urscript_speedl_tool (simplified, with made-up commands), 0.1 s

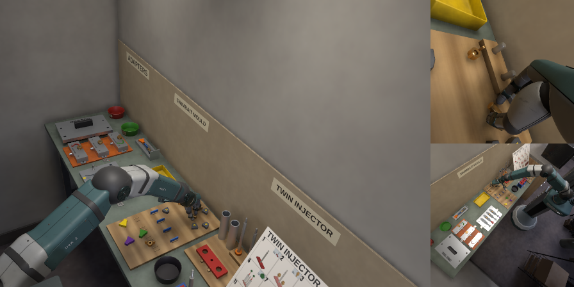R 34 1042 991, 18 98 -7, 37 0 93, 9, tips 15 30 124, 15 63 125, 7 44 67. Base. Camera 1069, 7 57 82, 99 -12 0

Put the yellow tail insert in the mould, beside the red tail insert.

speedl(in_tool([-0.004, 0.000, -0.026, 0.00, 0.00, 0.00]), a=5)
rq_move(218)
set_thumb([0.000, 0.000, 0.000])
set_index([0.000, 0.000, 0.000])
set_middle([0.000, 0.000, 0.000])
set_base([0.000, 0.000, 0.00])
